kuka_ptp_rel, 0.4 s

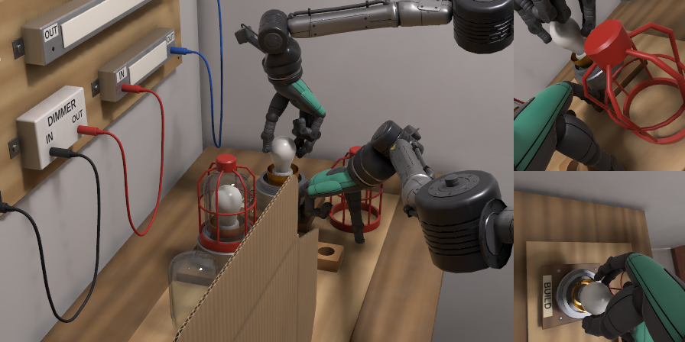R joints 102 27 -117 44 102 -94 141, 612 -318 138, 20 28 -94, -58 -74 -34, 55, tips 14 12 124, 24 81 125, 6 82 125, -10 40 66, -21 39 59. L joints 73 -19 -92 53 32 -63 70, 509 -248 36, 8 -2 -100, -96 27 -8, 96, tips 15 12 123, 23 -106 124, 7 -106 125, -10 -41 67, -21 -39 60. Torso joints 309. Base. Camera 247 929 736, 28 -85 -45, -95 -31 -1

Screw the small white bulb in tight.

R: PTP_REL {A1 3.60, A2 7.89, A3 -0.90, A4 14.14, A5 -8.34, A6 12.78, A7 -40.00}
R: GRIP(55.3)
L: PTP_REL {A1 0.05, A2 0.05, A3 0.04, A4 0.08, A5 0.03, A6 -0.04, A7 -0.02}
